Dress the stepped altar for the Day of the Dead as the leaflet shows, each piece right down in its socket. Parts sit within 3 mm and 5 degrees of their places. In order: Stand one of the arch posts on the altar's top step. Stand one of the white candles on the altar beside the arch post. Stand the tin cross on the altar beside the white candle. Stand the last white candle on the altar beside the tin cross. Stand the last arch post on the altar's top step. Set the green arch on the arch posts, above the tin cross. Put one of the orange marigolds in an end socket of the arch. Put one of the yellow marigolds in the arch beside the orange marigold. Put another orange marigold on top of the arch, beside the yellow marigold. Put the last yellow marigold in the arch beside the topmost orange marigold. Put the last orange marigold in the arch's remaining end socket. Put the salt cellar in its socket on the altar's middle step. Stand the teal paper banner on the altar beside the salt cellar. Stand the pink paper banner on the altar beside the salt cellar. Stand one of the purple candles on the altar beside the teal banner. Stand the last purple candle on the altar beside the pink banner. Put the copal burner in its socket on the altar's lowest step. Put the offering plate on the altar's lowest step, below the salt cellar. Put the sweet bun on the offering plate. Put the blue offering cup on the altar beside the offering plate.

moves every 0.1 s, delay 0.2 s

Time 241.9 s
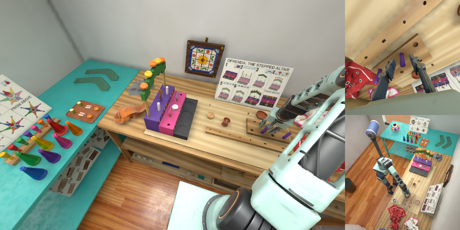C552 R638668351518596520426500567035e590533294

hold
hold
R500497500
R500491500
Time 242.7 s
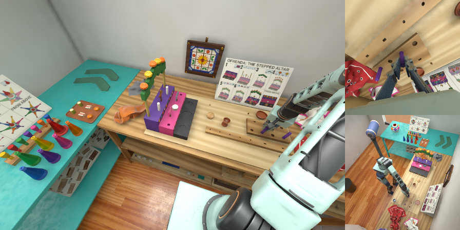C552 R638663351518596520426500567015e587529292

R462481521500495500500
R457484524500493500500
R454485526500492500500
R453487526500491501500
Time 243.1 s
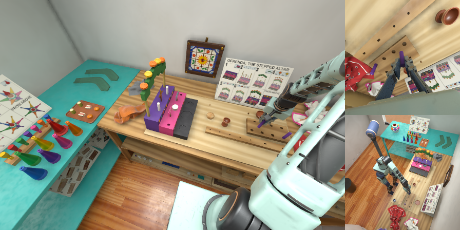C552 R623653359517596521421501561015e578523292

R454489526500490501500
R453490527500489500500
R452490528500488500500
R452491527500488500500
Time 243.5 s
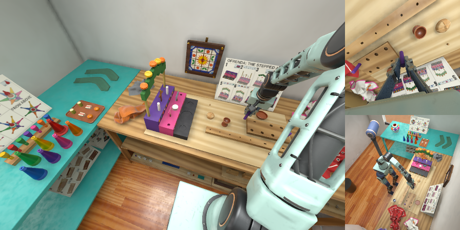C552 R603648371514596523413501549015e569521295

R454492526500488501500
R453492527500488501500
R451493526500487500500
R452493526501488500500
